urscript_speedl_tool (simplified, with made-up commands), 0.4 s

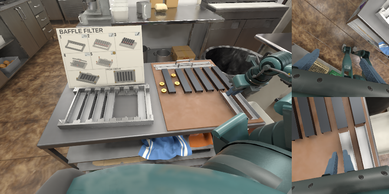R 387 409 420, -4 94 35, 99 0 10, 15. L -394 252 47, -1 100 0, 87 1 50, 110. Base. Head -30 46. Camera 491, 0 72 69, 100 0 0

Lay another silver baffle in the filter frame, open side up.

right: speedl(in_tool([-0.006, 0.079, -0.004, 0.00, 0.00, 0.00]), a=5)
right: rq_move(219)
left: speedl(in_tool([0.000, 0.000, 0.000, 0.00, 0.00, 0.00]), a=5)
left: rq_move(0)
set_base([0.000, 0.000, 0.000])
set_head([0.00, 0.00])
